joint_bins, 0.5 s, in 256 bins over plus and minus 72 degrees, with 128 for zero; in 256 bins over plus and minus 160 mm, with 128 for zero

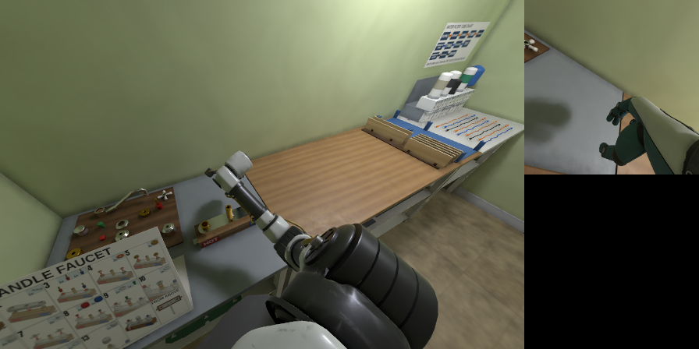R joints 18 21 101 3 -86 30, 509 -394 127, 0 0 -100, 86 -50 0, 40, tips 15 19 124, 24 75 126, 7 75 125, -10 41 65, -21 39 59. Torso joints 440. Base. Head -48 42. Camera 48 -67 689, 50 -55 -67, -74 -67 0

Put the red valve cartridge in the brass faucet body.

128 128 128 128 128 128 108 128 128 128 128 128 128 128 128 128 128 128 128 128 128 128 128 132 124 146 128 128
